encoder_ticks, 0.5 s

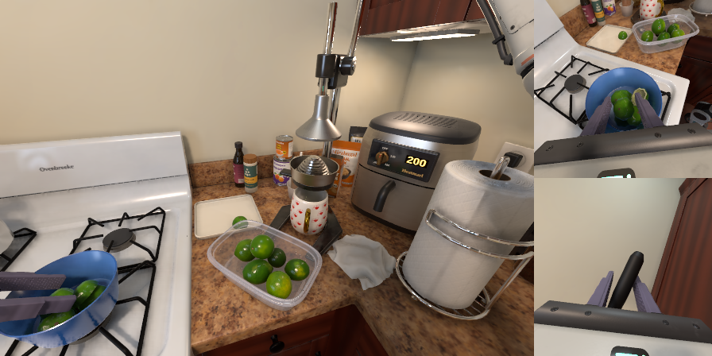R joints 109 14 -38 38 -127 30 -14, 778 -197 1609, 91 27 31, 22 -96 18, 44. L joints 81 108 -83 124 -67 47 -32, 405 365 1017, 54 -44 -72, -63 -78 0, 55. Torso joints 382. Base. Head 0 29. Camera 161 0 1378, 88 0 -48, 0 -100 0
3286,2209,1619,2477,609,2384,1891,44,2965,3282,1100,3464,1283,2581,1686,55,382,0,0,2048,2045,2373

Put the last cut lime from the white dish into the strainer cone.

3286,2208,1619,2475,610,2383,1889,44,2980,3281,1171,3465,1300,2647,1728,55,382,0,0,2048,2044,2373
